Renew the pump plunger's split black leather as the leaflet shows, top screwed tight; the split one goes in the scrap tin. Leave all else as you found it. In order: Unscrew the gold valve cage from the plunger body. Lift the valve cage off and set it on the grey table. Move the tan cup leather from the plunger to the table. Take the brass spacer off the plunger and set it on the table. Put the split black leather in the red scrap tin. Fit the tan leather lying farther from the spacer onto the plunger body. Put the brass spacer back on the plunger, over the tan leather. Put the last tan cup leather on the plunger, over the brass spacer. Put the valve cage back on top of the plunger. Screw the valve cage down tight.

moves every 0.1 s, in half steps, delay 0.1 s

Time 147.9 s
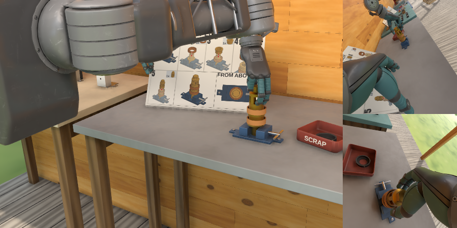C520 R557589523497597526511526404057t515512625i525583625m506585625r490541560e534522449 L463579576500600500405500530096t515512623i521394624m504394625r487393622e366551542

R501498502500494500500i499498500m500496501
R501498502500472500500i500496500m500495500r500499503
R501500502500444500500
R501500502502416499500e523480475
R501500502502396499500
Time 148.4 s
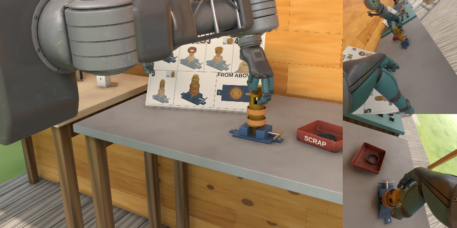C520 R557589523490597524538526411055t515512625i524582625m506582625r490540565e536521448 L463579576500600500405500530096t515512623i521394624m504394625r487393622e366551542

R503498503500388497500
R500500503499388498500e528478452
R498498504500388500500
R500500503500388500500
R500500500502386499500e528498447
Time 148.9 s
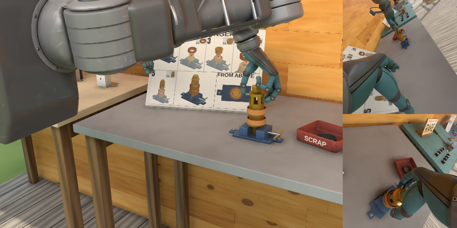C520 R556589524474597504596526487055t515512625i524582625m506582625r490540566e543516437 L463579576500600500405500530096t515512623i521394624m504394625r487393622e366551542

R498498501502386499500
R498498501500388500500e519504457
R497500500500388500500
R497500500502392499500
R499500498500398497500e507516484
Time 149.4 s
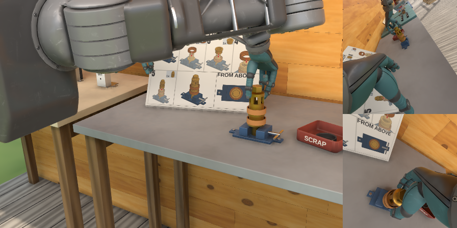C520 R556589523484597480560526576055t515512625i524582625m506582625r490540566e549517425 L463579576500600500405500530096t515512623i521394624m504394625r487393622e366550542

R500500500499402498500
R500500500500402500500
R499502498500402500500
R499502496502402499500e493520522
R499502498502400499500 Le502506499
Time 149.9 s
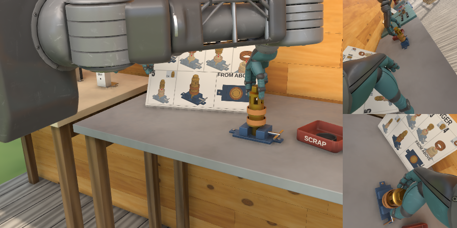C520 R556589522506597475477526594055t515512625i524582625m506582625r490540566e550523424 L463579576500600500405500530096t515512623i521394624m504394625r487393622e366550542

R500500497500394497500
R499502496499388498500e473514558
R499498498499386498500
R500500500499386498500
R500502497499386498500
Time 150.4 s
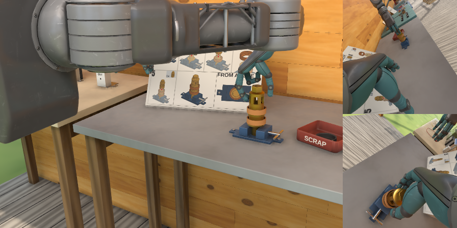C520 R557589522524597492409526532055t515512625i524582625m506582625r490540566e544527436 L463579576500600500405500530096t515512623i521394624m504394625r487393622e366551542

R500502497502386499500
R502502499500386497500e457492558
R504500499500390497500t500506500i500493500m500493500
R503498500500406497500t500511500i500488500m500488500
R502500499499430498500t500507500i500493500m500493500
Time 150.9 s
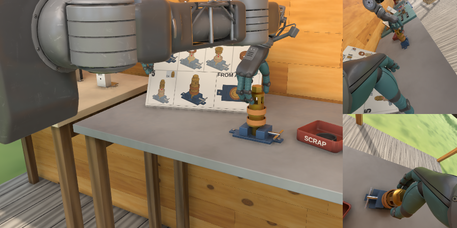C520 R557589523520597517425526440048t515515625i524578625m506578625r490540566e533527451 L463579576500600500405500530096t515512623i521394624m504394625r487393622e366551542

R503500500499462498500t501509498m500497498r500500499
R504500499499492498500t502523493i499492498m500491496r500500497
R503500500500528500500t503537486i498483495m500482493
R500500500500560500500t503537486i498482495m500481494r500500497
R499498498500588500500t504540483i498480494m499475492r500500497e522498473
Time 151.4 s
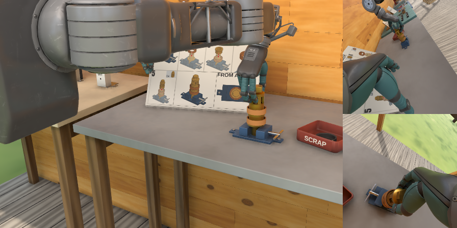C520 R557589523518597518431526432034t515523624i523570624m507575624r490540563e531527453 L463579576500600500405500530096t515512623i521394624m504394625r487393622e366551542

R500498500500606500500
R500498500500614500500t506538485i499484496m499476493r500501497
R501498502500614500500t506533488i499488497m499481494e547500436
R501498502502614499500t505527492i500491498m499484496r500501497
R503498500502616499500t504520495i500494499m499487497
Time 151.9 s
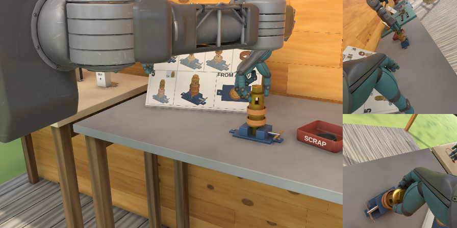C520 R556589523525597495405526517034t514523624i523569625m507575625r490541558e539528443 L463579576500600500405500530096t515512623i521394624m504394625r487393622e366551542

R503498500500616500500t503515496i500496499m499489497r500501498e538488428
R503498500501614502500t503511498i500497499m499491498
R503498500501610502500t503509498i500498499m499492498r500501499e525476447
R502498499501606502500t502514497i500494499m500488497
R502498499500604500500t503523494i499489498m500483495
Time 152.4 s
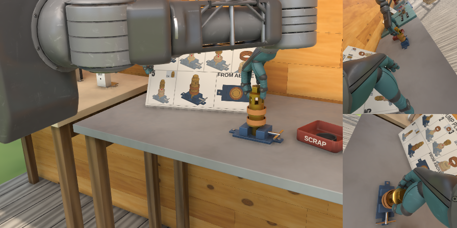C520 R556589523510597476464526590036t516522624i523571625m506576625r490543556e548525427 L463579576500600500405500530096t515512623i521394624m504394625r487393622e366551542

R500498500500602500500t503531489i498485496m499479493e506468479
R500498500501600502500
R500498500501600502500t503529490i499487496
R500498500500602503500t502527491i500488497m500481494
R500498500500608503500t502525492i500489497m500482494e490480525
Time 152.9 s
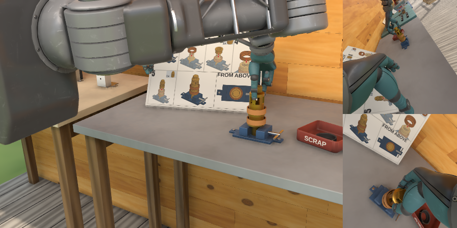C520 R556590523487597478550525583034t516523624i523569625m506575625r490543556e550518423 L463579576500600500405500530096t515512623i521394624m504394625r487393622e366551542

R500498500498612501500t502522494i499491498m500485496
R498498501498614501500t501520494i499492498m499486496e480488544
R497498500500614503500t501518496i499493499m499487497
R499498498501614502500t501517496i500494499e476502549
R499500498500614503500
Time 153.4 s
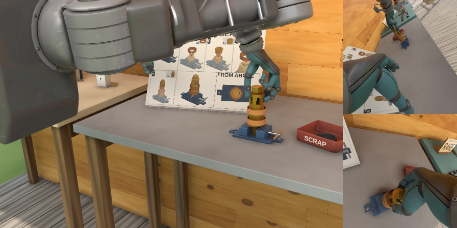C520 R556589523474597500597526501035t515522624i523570625m506575625r490543556e546515432 L463579576500600500405500530096t515512623i521394624m504394625r487393622e366551542

R497500500500614503500t502516496i500495499e469508553
R497500500500614503500m500488497
R497500500498614501500t502517496
R497500500500608503500t501511498i500497499m500493498
R497500500501590502500t500502500i500499500m500499500e475516535
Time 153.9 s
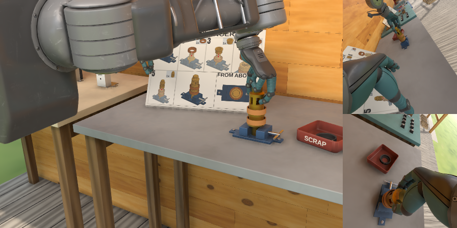C520 R556589523487597522550525417035t515522624i523570625m506575625r490543556e538519445 L463579576500600500405500530096t515512623i521394624m504394625r487393622e366551542

R498500501501566502500t500498500i500502500m500502500
R498500501500534500500t500497500i500504500m500504500
Rt501492500i500509500m500507500r500499502
Rt501491500i500513500m500509500r500499505
Rt500494500i500512500m500504500r500497506
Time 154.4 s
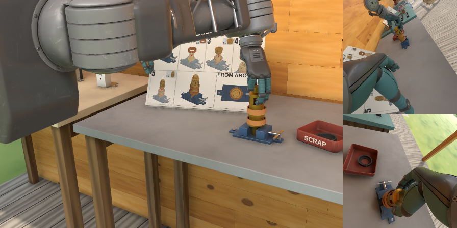C520 R557589523496597525515526404048t515516625i524576625m506582626r490542557e534521450 L463579576500600500405500530096t515512623i521394624m504394625r487393622e366551542

Ri500505500m500499500r500498506
R501500502500498500500i500499500m500497500r500499505
R501500502500478500500
R501500502500448500500r500500502
R501498502502418499500
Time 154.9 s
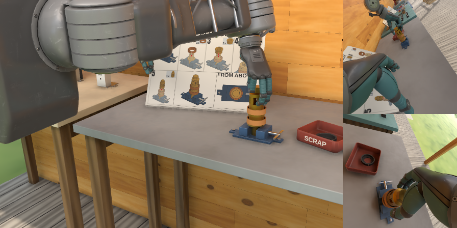C520 R557590524495597525521526406056t515511625i524583625m506582626r490540565e535521449 L463579576500600500405500530096t515512623i521394624m504394625r487393622e366551542

R503498500502396499500e532474457
R501498502500386500500
R500500503500384500500
R500500503502384499500e531486450
R498498501502384499500
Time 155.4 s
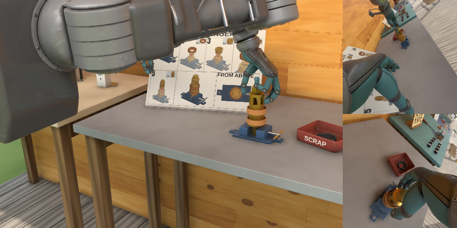C520 R556589524475597508592526469056t515511625i524582625m506582626r490540566e542517439 L463579576500600500405500530096t515512623i521394624m504394625r487393622e366551542

R498498501500384500500e525492449
R498500501499384498500
R498500501502388499500
R499500498502392499500e516510463
R499500498500396500500
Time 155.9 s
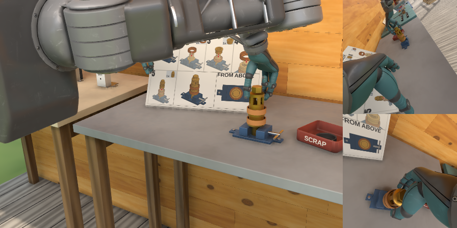C520 R556589523480597483572526565056t515511625i524582625m506582626r490540566e548516426 L463579576500600500405500530096t515512623i521394624m504394625r487393622e366551542

R500498500500400500500
R500500500502402499500
R499502498500402497500e498522504
R499502498499402498500
R499500498500402500500
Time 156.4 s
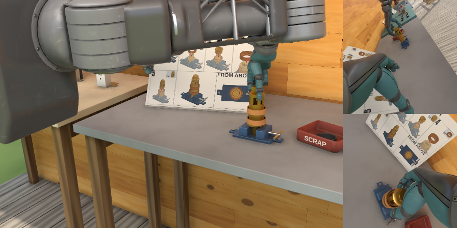C520 R556589522502597474493526596056t515511625i524582625m506582626r490540566e550521423 L463579576500600500405500530096t515512623i521394624m504394625r487393622e366551542

R499500498500400500500
R500500497500394497500
R499502498500388497500
R500502497499384498500
R500502497499382498500
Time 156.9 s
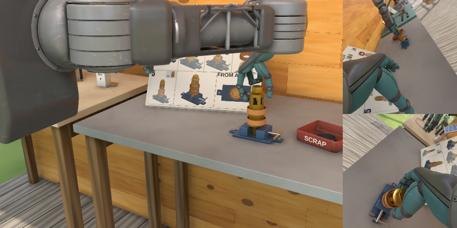C520 R557589522522597487416526548056t515511625i524582625m506582626r490540566e545528433 L463579576500600500405500530096t515512623i521394624m504394625r487393622e366551542

R500502497500382500500
R500502497502384499500e457488563
R502500499500394497500t500512500i500488500m500488500
R503498500500412497500
R502500499499440498500t501503499i500498500m500498499
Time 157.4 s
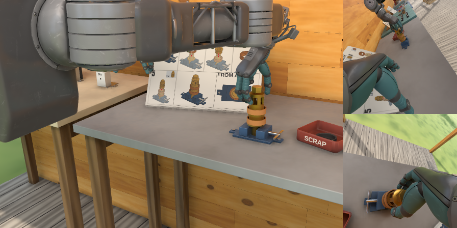C520 R557589523522597513415526454044t515517625i524576625m506576626r490540566e535527449 L463579576500600500405500530096t515512623i521394624m504394625r487393622e366551542

R504498499499472498500t501513497i499494499m500495498r500501498
R503498500499508498500t502530491i498486497m500488495r500500497
R501500502500540500500t504540485i498480495m500480493r500500497
R500500500500570500500t504538485m500479492r500500497
R498500501500594500500t505541483i498484495m500473490r500500497e537498457
